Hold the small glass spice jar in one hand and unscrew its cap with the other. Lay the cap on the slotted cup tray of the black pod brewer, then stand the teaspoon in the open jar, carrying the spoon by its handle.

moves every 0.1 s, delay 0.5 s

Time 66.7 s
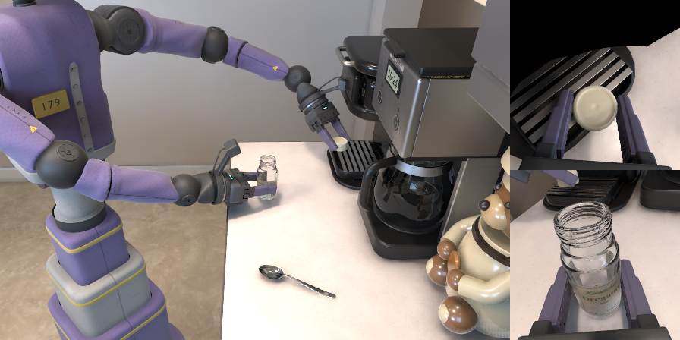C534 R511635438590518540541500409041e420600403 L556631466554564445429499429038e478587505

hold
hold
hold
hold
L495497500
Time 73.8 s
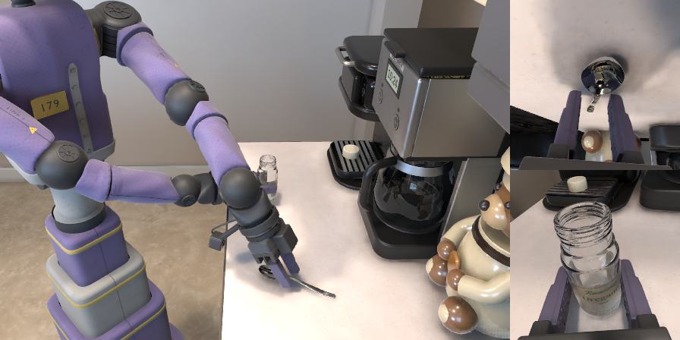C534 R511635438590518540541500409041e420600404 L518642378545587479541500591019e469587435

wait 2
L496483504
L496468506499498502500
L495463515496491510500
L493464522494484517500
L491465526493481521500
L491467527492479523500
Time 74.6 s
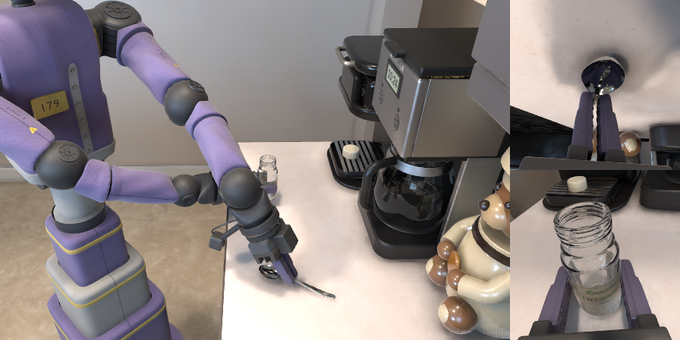C534 R511635438590518540541500409041e420600404 L518642378545587480541500591004e471587437

L491468527492479523500
L491468526492479524500
L491468526492479524500
L492469527493479523500
L492472529493479523500
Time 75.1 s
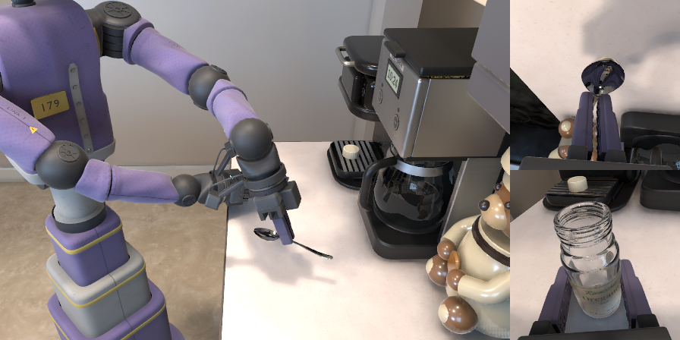C534 R511635438590518540541500409041e420600404 L516623387527594479516517597004e482583451

L491475531492479524500
L491480534492479524500
L491484536492479523500e502504537
L491489538492479523500
L492492540492480523500
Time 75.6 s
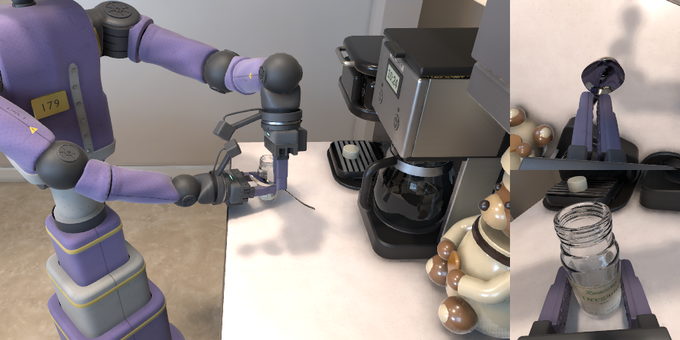C534 R511635438590518540541500409041e420600403 L513606402496595469467528590004e487581463

L493494538492482522500
L493495533493484519500
L494496524496488514500
L495497515498492509500
L497499507498496504500
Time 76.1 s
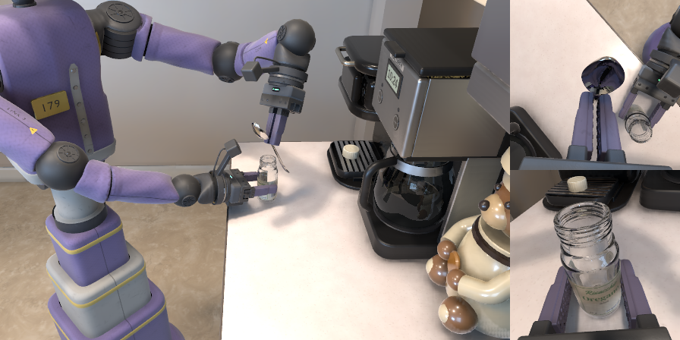C534 R511635438590518540541500409041e420601403 L509598421474581448426517565004e486584486

L498499502499499501500
hold
hold
R496498501 L498507502
L499516503
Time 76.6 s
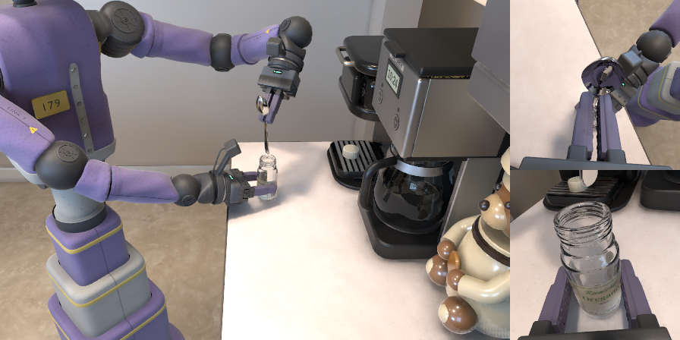C534 R511635438590518540541500409041e420600403 L507596435467568434411500545004e482584499

R496499501 L500519503
L499520502
L499523503
L499525504
L499522503
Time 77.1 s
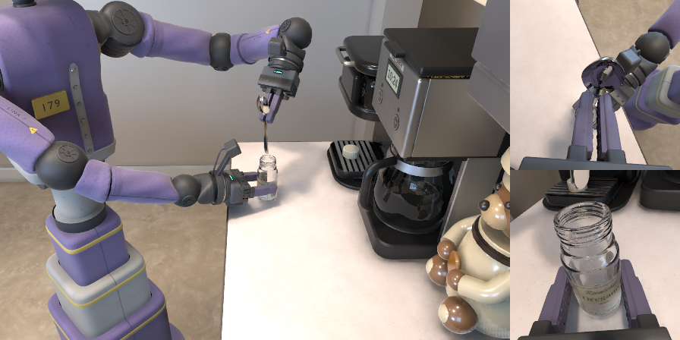C534 R511635438590518540541500409041e420601403 L507599435467567434410500545004e481585500

L499517502
L498513502
L498509502
L498504501
hold
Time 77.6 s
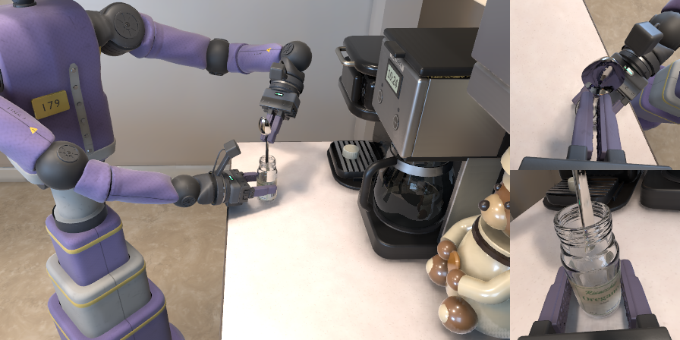C534 R511635438590518540541500409041e420601403 L508611436467567434411500545004e479589501

hold
hold
hold
hold
hold
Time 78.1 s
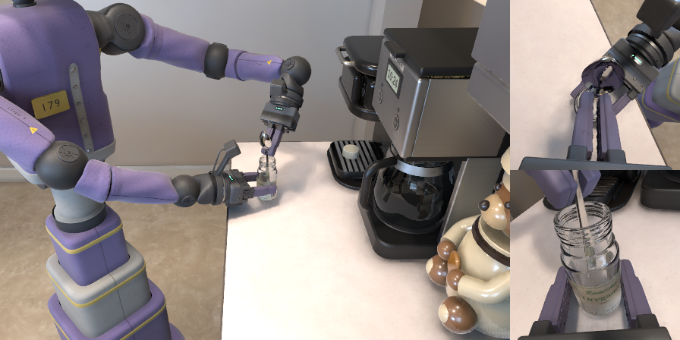C534 R511635438590518540541500409041e420601403 L509617437467567434410500545004e478591501

L498499500
hold
hold
L497499500500499500514
hold
L498499500500500500500
hold
L498499500500500500526
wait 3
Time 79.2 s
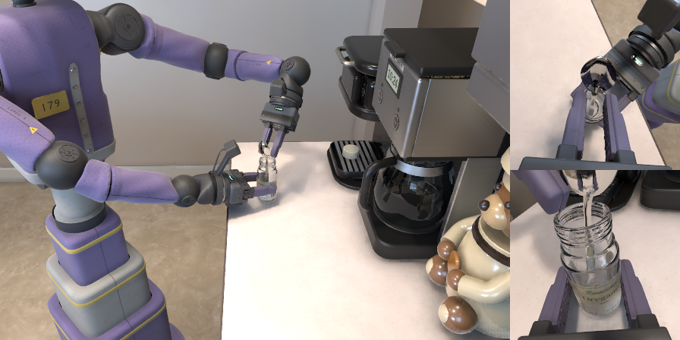C534 R511635438590518540541500409041e420601403 L509617437468567434410500544018e478591501

L498497502
L503488511
R497498500500500500527 L505479522
L492477529e493486521
L474480530e483492530
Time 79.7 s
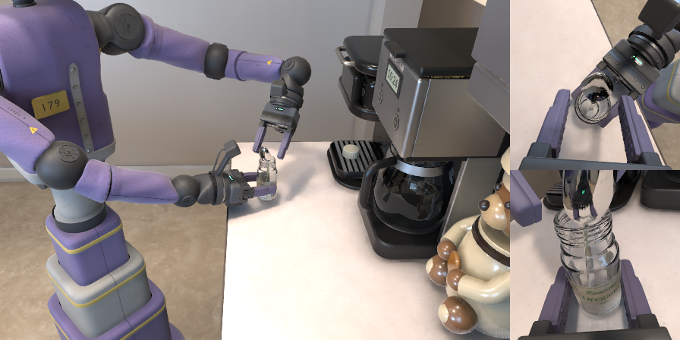C534 R511635438590518540541500409041e420601403 L509617437467567434410500544044e478591501

R496498501 L463485526e476504528
R495498500 L460491521
R492498498 L468495515
R489498497 L479497509
R487497496 L488498504
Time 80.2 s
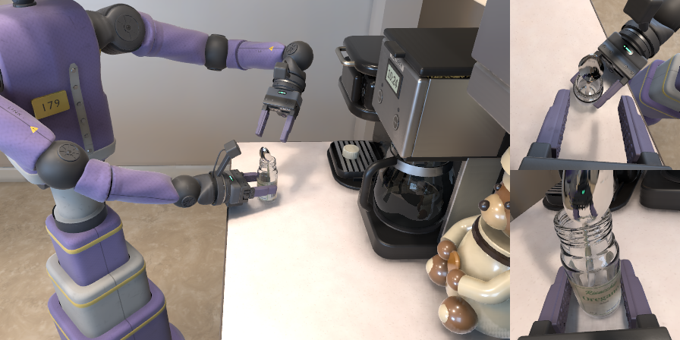C534 R511635438590518540541500409054e420600404 L508609446468567433410500544044e474585510

R484496495
R481494494
R478491493501500500500
R475488492
R473485490
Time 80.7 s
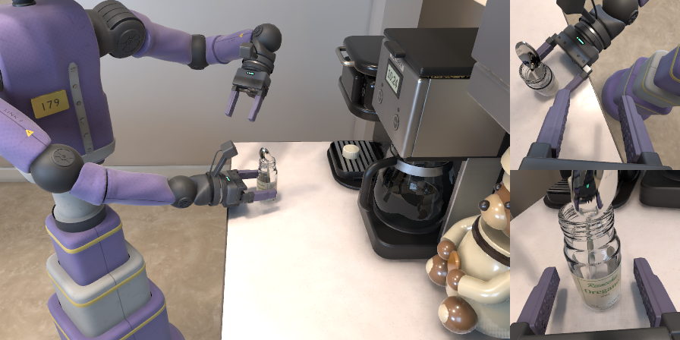C534 R508635437590518540541500409068e416603400 L493605455468568434410500544044e464591517

R475483490
R480483492500500499500
R486486495 L499500500
R490489497500500500500
hold
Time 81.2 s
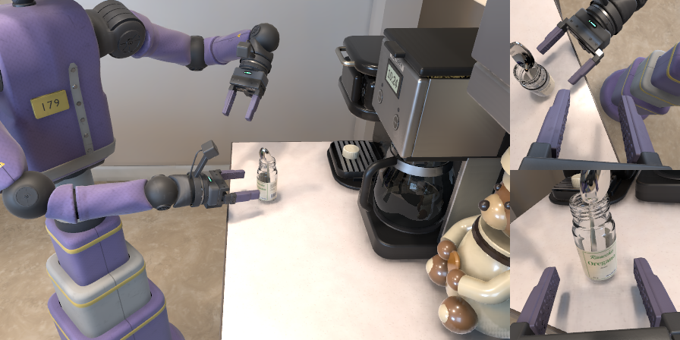C534 R498631433590519540541501409068e399617400 L493605455467567434410500544044e464592517

hold
hold
R498498500
hold
R498499500
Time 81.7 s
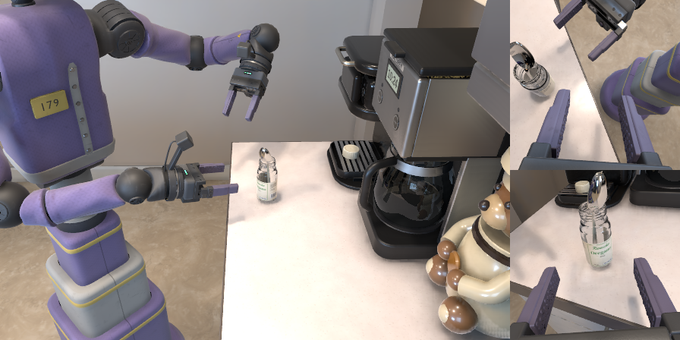C534 R489625429590519540540500409068e391620400 L493605455467567434410500544044e464591517

hold
hold
hold
hold
hold
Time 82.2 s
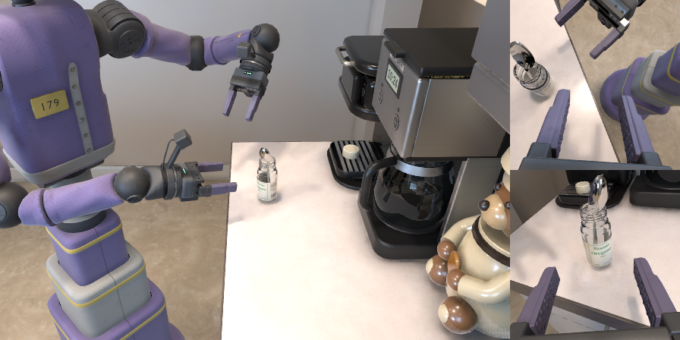C534 R489624429590519540540500409068e391620400 L493605455467567434410500544044e464592517

hold
hold
hold
hold
hold
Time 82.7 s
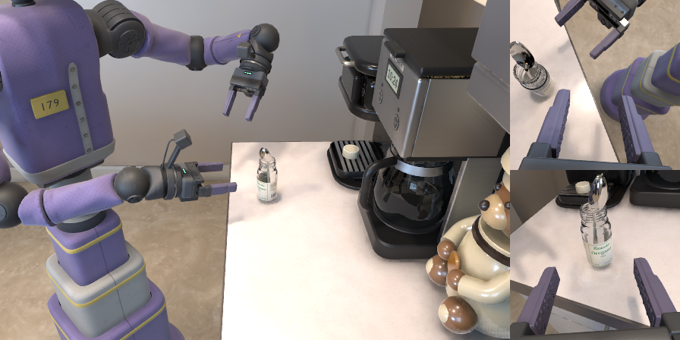C534 R489625429590519540540500409068e391620400 L493605455467567434410500544044e464592517

done
